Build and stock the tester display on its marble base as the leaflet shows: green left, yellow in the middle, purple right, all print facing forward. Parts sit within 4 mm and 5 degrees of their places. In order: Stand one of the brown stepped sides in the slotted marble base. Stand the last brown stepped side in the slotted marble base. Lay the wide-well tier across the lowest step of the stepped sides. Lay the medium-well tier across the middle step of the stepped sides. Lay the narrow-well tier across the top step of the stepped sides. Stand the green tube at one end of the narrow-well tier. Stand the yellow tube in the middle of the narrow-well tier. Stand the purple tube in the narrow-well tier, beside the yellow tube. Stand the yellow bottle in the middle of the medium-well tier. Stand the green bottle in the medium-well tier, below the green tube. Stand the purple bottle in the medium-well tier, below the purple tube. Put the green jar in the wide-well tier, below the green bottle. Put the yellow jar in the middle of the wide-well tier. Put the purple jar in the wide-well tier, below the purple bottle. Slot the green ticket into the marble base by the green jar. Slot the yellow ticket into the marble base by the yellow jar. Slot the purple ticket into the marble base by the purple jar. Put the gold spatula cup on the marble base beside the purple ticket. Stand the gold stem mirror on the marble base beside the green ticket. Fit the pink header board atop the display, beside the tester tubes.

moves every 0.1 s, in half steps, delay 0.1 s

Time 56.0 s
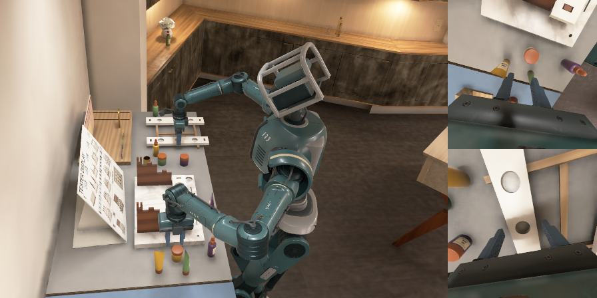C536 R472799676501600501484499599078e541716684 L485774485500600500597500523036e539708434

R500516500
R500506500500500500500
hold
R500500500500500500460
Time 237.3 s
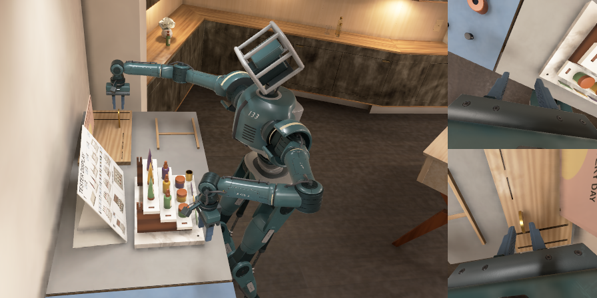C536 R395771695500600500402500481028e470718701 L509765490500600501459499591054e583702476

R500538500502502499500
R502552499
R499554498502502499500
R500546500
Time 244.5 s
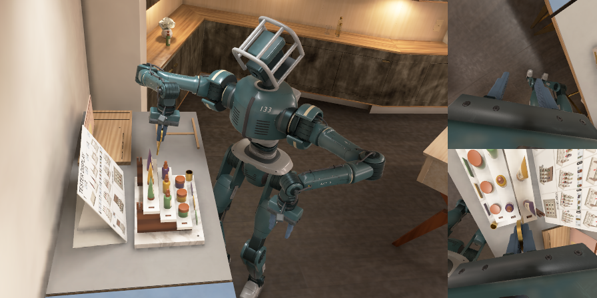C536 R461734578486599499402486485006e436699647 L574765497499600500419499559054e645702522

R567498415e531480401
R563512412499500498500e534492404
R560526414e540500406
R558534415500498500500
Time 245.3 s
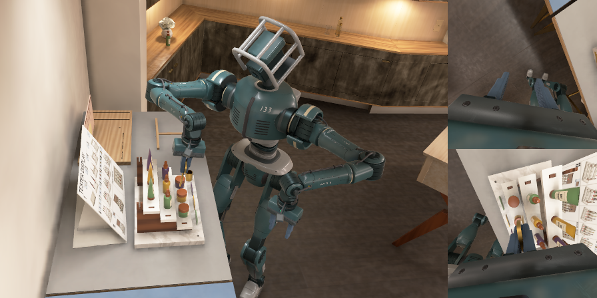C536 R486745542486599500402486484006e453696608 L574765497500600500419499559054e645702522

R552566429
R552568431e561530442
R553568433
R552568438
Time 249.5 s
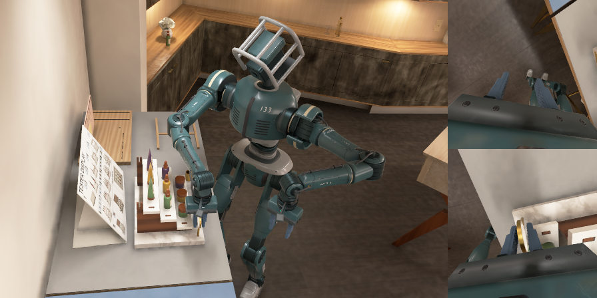C536 R503786518498600500401498483020e477721587 L574765497499600500419499559054e645703522

R500442500
R500432500
R501442502
R496446504
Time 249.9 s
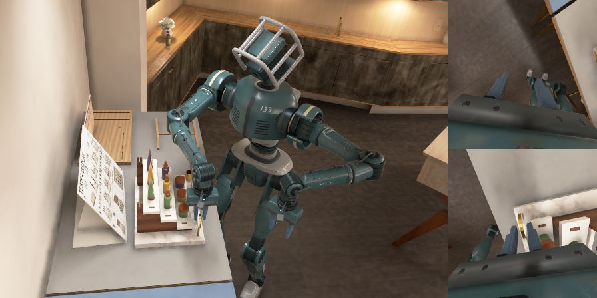C536 R503775518498600500401498483020e476716587 L574765497499600500419499559054e645702522

R488448513500500500504
R466448535e455468527 Le500498500
R445448555e430464549
R431452568
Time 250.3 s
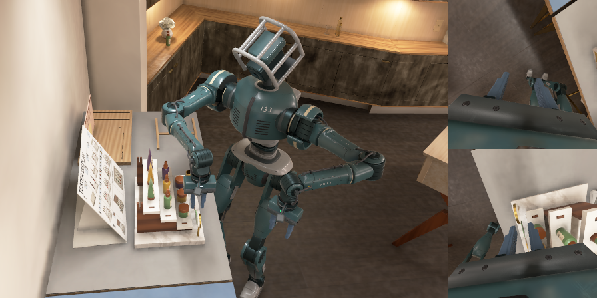C536 R498763523498600500401498483024e470710590 L574765497499600500419499559054e645702522

R431456573502500499500
R430456574
R428458575
R429460572
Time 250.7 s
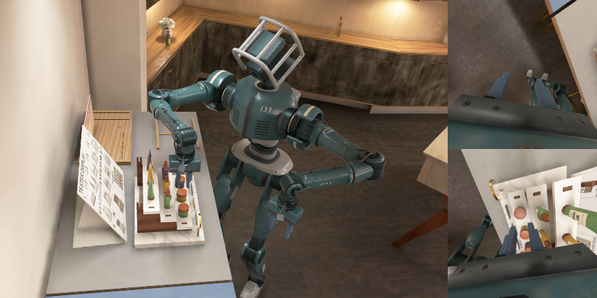C536 R483754538498600500401498483024e454706604 L574765497499600500419499559054e645702522

R429460572e453480575
R430458574502500499500
R430460574
R428468575
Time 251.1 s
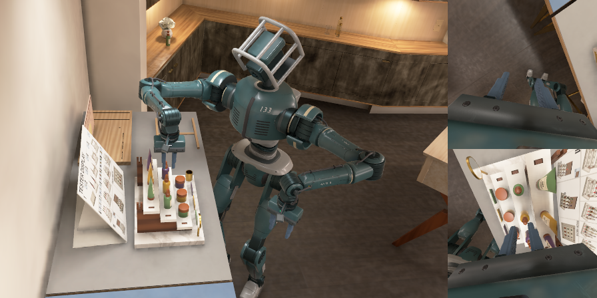C536 R467744556499600500401499484024e442702625 L574765497499600500419499559054e645703522

R426476575
R424486576
R424496576e482500588
R424502576502500499500
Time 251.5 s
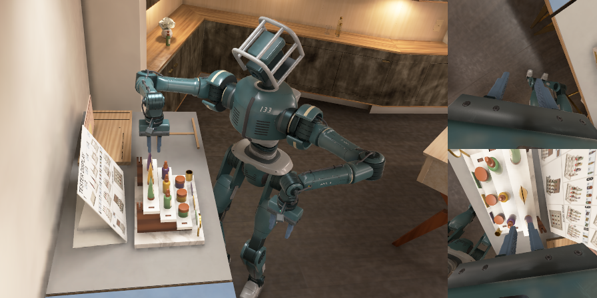C536 R453740570500600501401500484024e437702638 L574765497499600500419499559054e645703522

R425504578
R425506578
R423508577
R424508576
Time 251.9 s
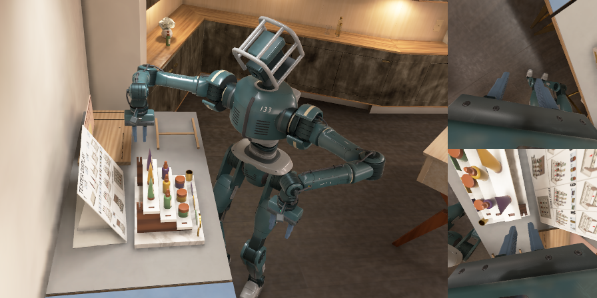C536 R437741587501600501401501483024e435704657 L574765497499600500419499559054e645702522

R425508578
R425510578
R423510577
R423510577
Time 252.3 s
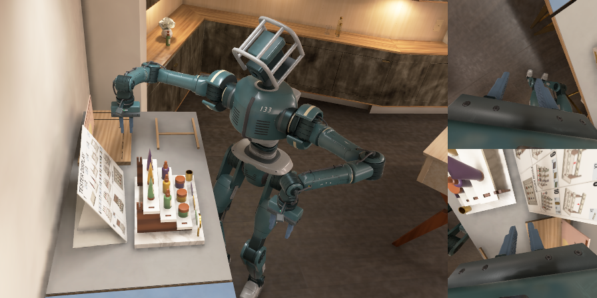C536 R421743604501600501401501483024e437707672 L574765497499600500419499559054e645702522

R424508576
R427508577
R425510578502500499500
R423510579
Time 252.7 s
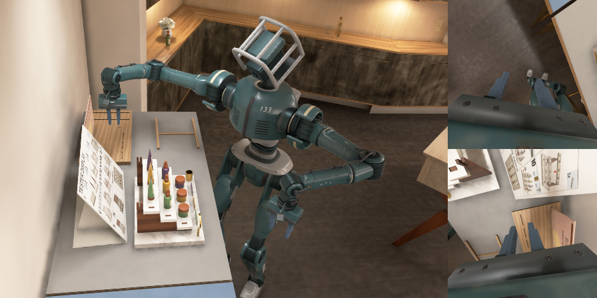C536 R405745620502600501401502483024e440709682 L574765497499600500419499559054e645702522

R423510577
R424510576e507496510
R424510576e502494504
R424508576e496496493
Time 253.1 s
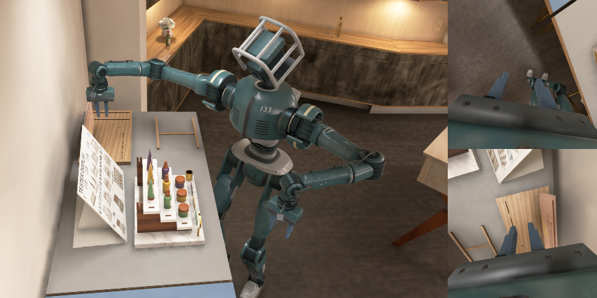C536 R388747637503600502401503483024e441709685 L574765497499600500419499559054e645702522

R423508577e494496483
R423510575
R428512570
R447526551
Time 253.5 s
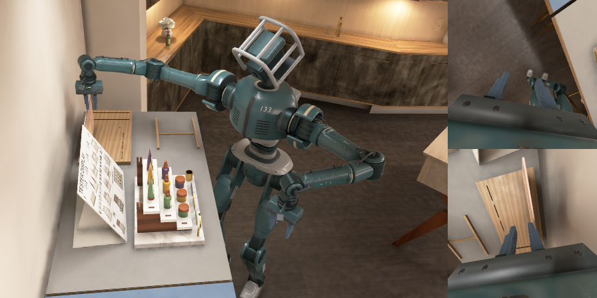C536 R373749654503600502401503483024e440708682 L574765497499600500419499559054e645702522

R470536529
R486526512
hold
hold
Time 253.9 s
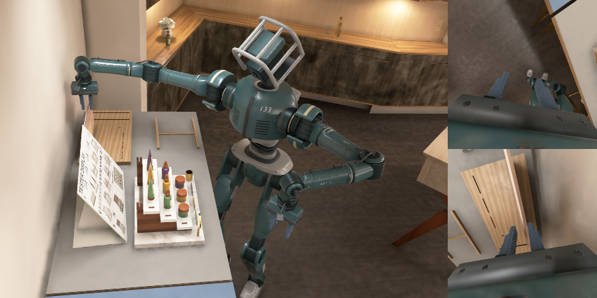C536 R367755660503600502401503483024e438709676 L574765497499600500419499559054e645702522

hold
hold
hold
R500522500
R498546501
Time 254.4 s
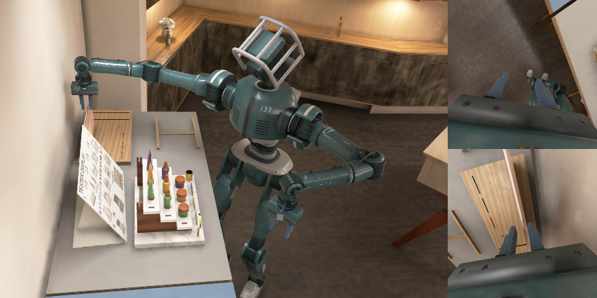C536 R367756660502600502401503483024e438709677 L574765497499600500419499559054e645702522

R498562501
R499564503500502500500
R501554502
R500540500
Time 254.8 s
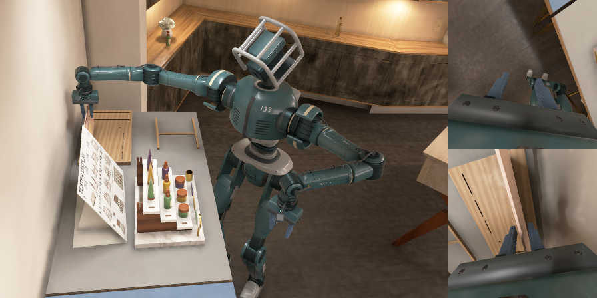C536 R367769660502600502401503484024e438713677 L574765497499600500419499559054e645702522

R500520500
R500506500
hold
R500500500500500500476
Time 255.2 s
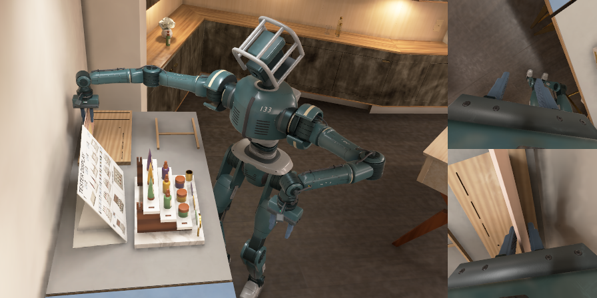C536 R367772660502600502401502484024e438714677 L574765497499600500419499559054e645702522

hold
hold
hold
hold
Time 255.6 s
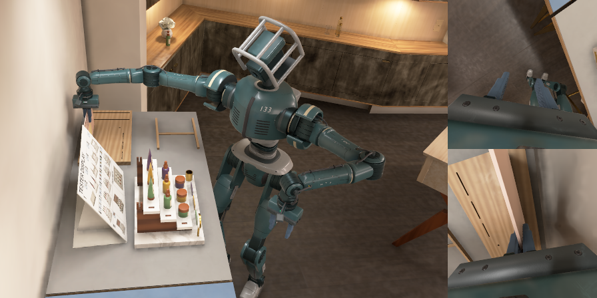C536 R367772660503600502401503484004e438714677 L574765497499600500419499559054e645702522

hold
hold
hold
R500480500500500500500
R500460500
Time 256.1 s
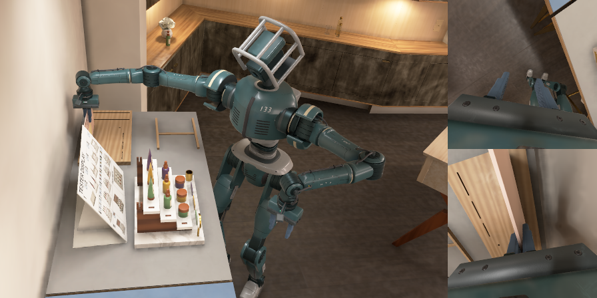C536 R367771660503600502401503484004e438714677 L574765497499600500419499559054e645702522

R502450499
R500452500
R500470500
hold
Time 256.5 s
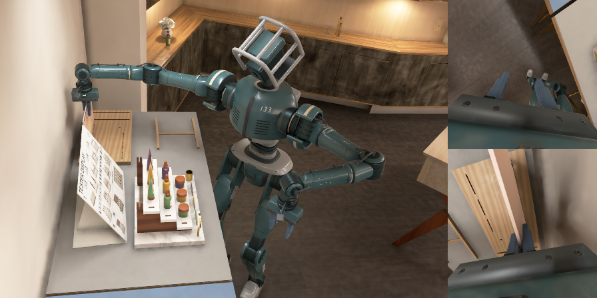C536 R367762660503600502401503484004e438712677 L574765497499600500419499559054e645702522

hold
hold
R525482496
R553466494
R575452489
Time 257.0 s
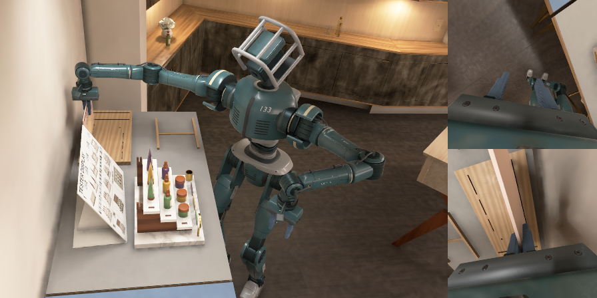C536 R368761660503600502401503484004e439711680 L574765497500600500419499559054e645702522

R586444484
R590442475
R591444467
R590450457
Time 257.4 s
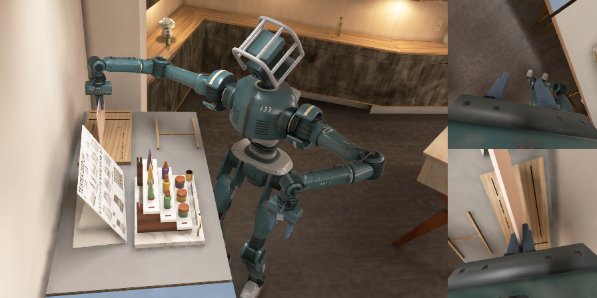C536 R385750656502600502401503484004e446710695 L574765497500600500419499559054e645702522

R585456446
R579464435
R574470425500500500500
R567474415
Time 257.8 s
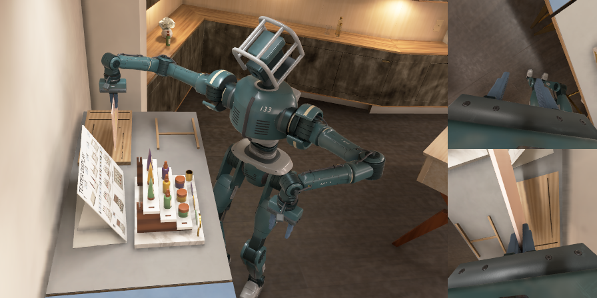C536 R403741645502600502401503484004e448710698 L574765497500600500419499559054e645702522

R561478409
R552478404e471486447 Le498500501
R545478403
R539476400498498501500
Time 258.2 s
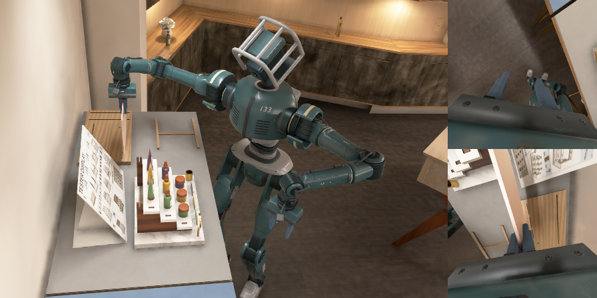C536 R416737626502600503401502485004e443709689 L574765497500600500419500559054e645702522

R536480399
R532480399
R529480398e484478414
R529480398e491468411
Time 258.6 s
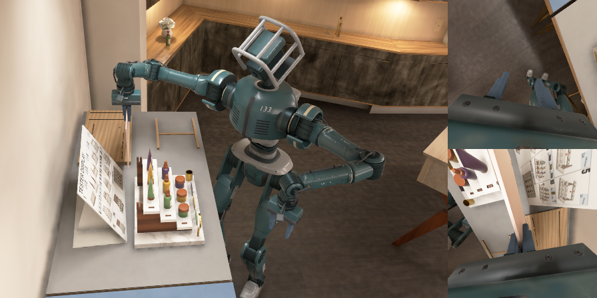C536 R423732605501600502401502484004e437705672 L574765497500600500419500559054e645702522

R530478395e499460413
R531478397e506454410
R532478399e512460413
R534478402499500503500e517470409
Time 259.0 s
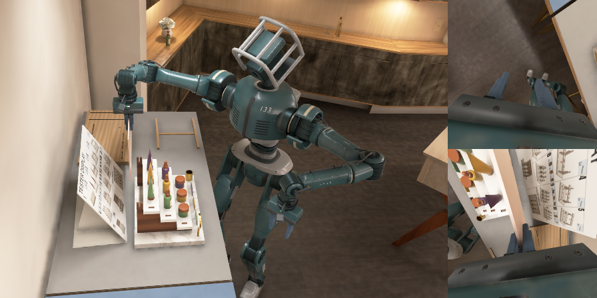C536 R429728583501600502401502484004e436697652 L574765497500600500419500559054e645702522

R537480401e524476405
R543480402e530480409
R544484410e534484416
R536504435e525496438
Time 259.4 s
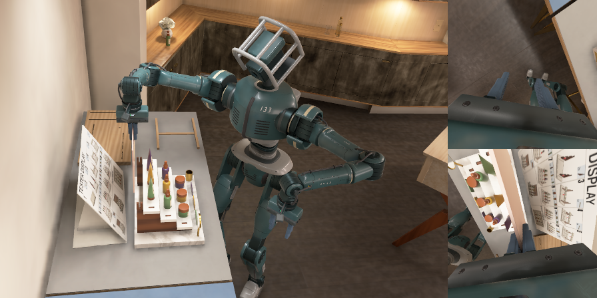C536 R437724561500600502401500484004e441691632 L574765497500600500419500559054e645702522

R521526462e511506470
R507524487e501510493
R502508499
hold
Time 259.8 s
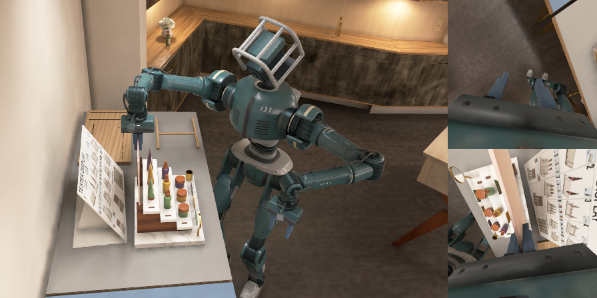C536 R442727552500600502401500484004e445691623 L574765497500600500419499559054e645702522

R500498500
hold
R498506501
R500512500
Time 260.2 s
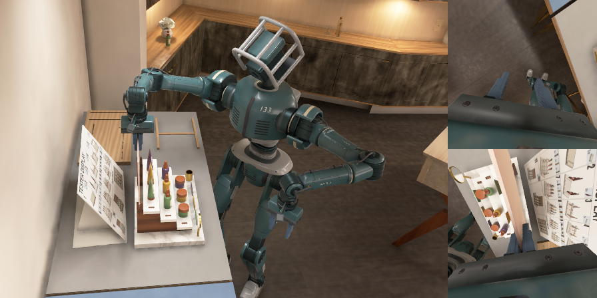C536 R442728552500600502401500484004e445692623 L574765497499600500419499559054e645702522

R503510501
R507504501
R510500502
R509500500
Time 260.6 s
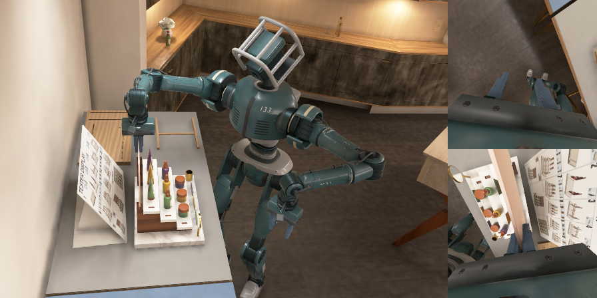C536 R443730552499600502401500484004e444693623 L574765497499600500419499559054e645702522

R504504500499500498500
R502506499
R500506500
hold
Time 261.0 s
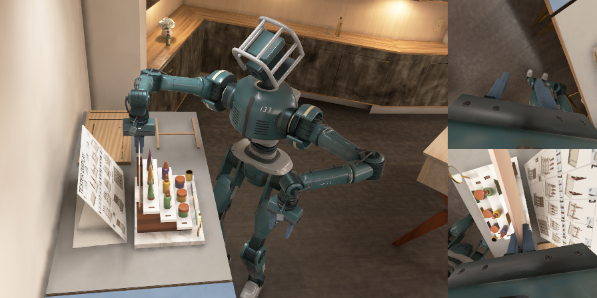C536 R443731552498600501401499484004e444693624 L574765497500600500419499559054e645702522

hold
R503498501
hold
R504504498
R503508496
R503512496
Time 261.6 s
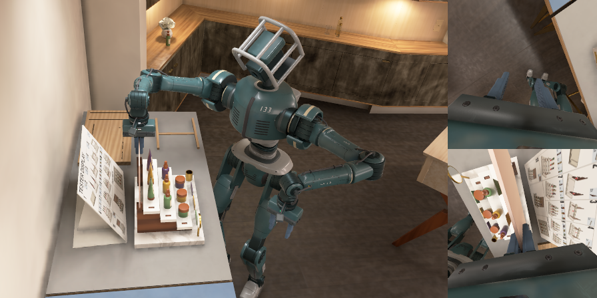C536 R443732551499600501401499484004e444693624 L574765497500600500419499559054e645702522

R500512496
R500514500
R499514503
R497510504
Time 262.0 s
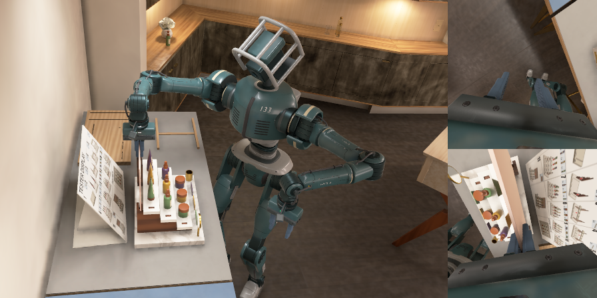C536 R443735551500600501401500484004e444695623 L574765497499600500419499559054e645702522

R496506502
R493506499
R488506499
R486508498
